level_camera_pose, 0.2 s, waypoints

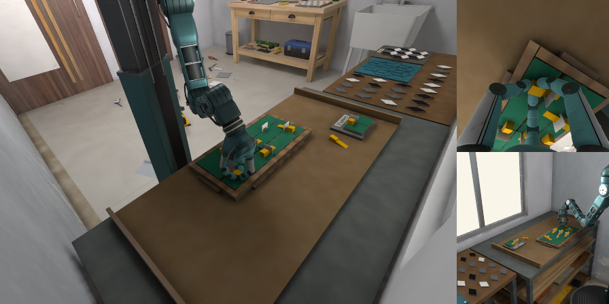R 0 511 505, -2 100 0, -72 -1 69, 14, tips 0 -11 151, 15 9 151, -15 8 151. Base. Camera 563, -4 64 77, 100 7 0
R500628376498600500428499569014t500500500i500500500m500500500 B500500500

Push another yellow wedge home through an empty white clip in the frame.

R499628377498600500428499569000t500518490i471488481m529487481
